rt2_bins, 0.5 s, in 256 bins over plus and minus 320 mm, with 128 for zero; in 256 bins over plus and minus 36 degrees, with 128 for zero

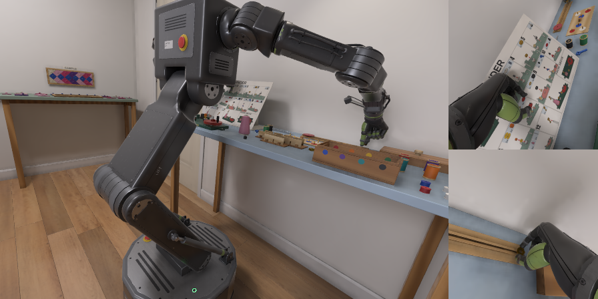R 591 -495 834, 5 8 -100, 97 -25 3, 7, tips 15 31 125, 15 62 126, 7 44 69, -10 40 61, -21 40 56. L 484 261 995, 1 0 -100, -77 64 0, 13, tips 15 -27 124, 15 -67 125, 6 -44 74, -10 -41 66, -21 -40 60. Base. Camera -481 -637 1005, 71 64 -28, 69 -72 9

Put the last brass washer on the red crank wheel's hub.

0 118 166 142 128 126 194 255 128 128 128 128 128 128 128 128 128 128 128 128 128 128 128 128 128 128 128 128 128 222 128 128 128 128 128 128 128 128 128 128 128 128 128 128 128 128 128 128
